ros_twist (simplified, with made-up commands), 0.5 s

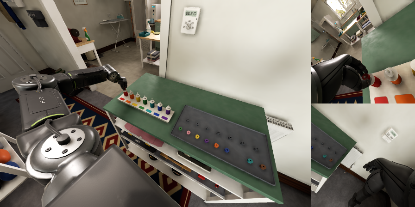R 376 -427 283, 0 0 -100, 100 0 0, 81, tips 13 -10 103, 18 89 104, 3 90 105, -11 90 102, -24 88 86. L 462 611 90, 0 0 -100, -87 -49 0, 14, tips 13 -24 104, 20 -51 105, 5 -50 105, -8 -36 48, -19 -35 44. Base. Head 38 46. Camera 115 50 560, 55 43 -72, 61 -79 0

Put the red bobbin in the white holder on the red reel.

right_twist: {linear: {x: -0.001, y: 0.000, z: 0.000}, angular: {x: 0.00, y: 0.00, z: 0.00}}
right_gripper: {position: 0.081}
right_thumb: {thumb_x: 0.000, thumb_y: 0.000, thumb_z: 0.000}
right_index: {index_x: 0.000, index_y: 0.000, index_z: 0.000}
right_middle: {middle_x: 0.000, middle_y: 0.000, middle_z: 0.000}
right_ring: {ring_x: 0.000, ring_y: 0.000, ring_z: 0.000}
right_little: {little_x: 0.000, little_y: 0.000, little_z: 0.000}
left_twist: {linear: {x: -0.001, y: 0.000, z: -0.003}, angular: {x: 0.00, y: 0.00, z: 0.00}}
left_gripper: {position: 0.000}
left_thumb: {thumb_x: -0.002, thumb_y: 0.009, thumb_z: 0.002}
left_index: {index_x: 0.001, index_y: -0.005, index_z: 0.003}
left_middle: {middle_x: 0.000, middle_y: -0.004, middle_z: 0.002}
left_ring: {ring_x: 0.000, ring_y: 0.000, ring_z: 0.000}
left_little: {little_x: 0.000, little_y: 0.000, little_z: 0.000}
cmd_vel: {linear: {x: 0.000, y: 0.000}, angular: {z: 0.000}}
head: {pan: 0.00, tilt: 0.00}
